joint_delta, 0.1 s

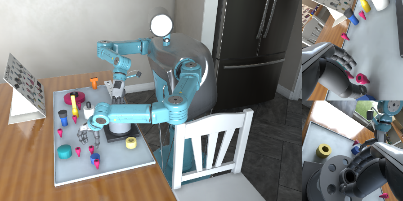R joints 109 1 -87 100 66 -68 51, 450 154 144, 2 0 -100, 59 80 1, 36, tips 15 19 124, 21 70 125, 4 70 125. L joints 99 54 -87 81 107 -55 -34, 621 276 72, 0 0 -100, -58 81 0, 50, tips 15 -15 125, 21 -79 125, 4 -79 126. Torso joints 167. Base. Camera 728 1234 804, -33 -81 -49, -92 38 0

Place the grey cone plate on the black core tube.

R502500502500502499500504t500497500i500501500m500501500 L483498500496497514493480t500489500i500512500m500513500 B500500500
